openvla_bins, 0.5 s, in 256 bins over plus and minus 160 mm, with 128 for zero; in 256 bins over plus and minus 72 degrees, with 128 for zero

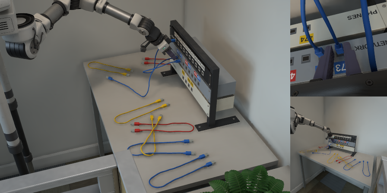R 136 -198 1884, 60 54 59, -29 -54 79, 18. Base. Camera 1111, -4 -81 -58

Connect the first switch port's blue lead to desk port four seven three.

89 85 85 128 127 128 42 128 128 128
